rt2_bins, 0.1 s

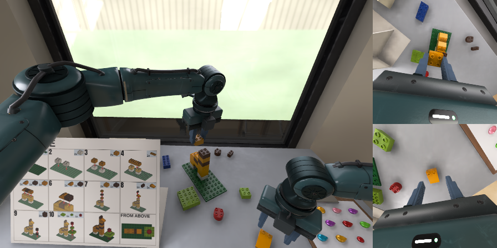R 322 -217 813, 2 -1 -100, -57 -82 0, 52. L 535 -17 947, 18 10 -98, 49 -87 0, 30. Base. Camera 119 3 1254, 85 4 -52, 4 -100 0

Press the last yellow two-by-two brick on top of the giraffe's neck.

0 128 128 128 128 128 128 135 128 125 127 127 130 130 253 128 128 128
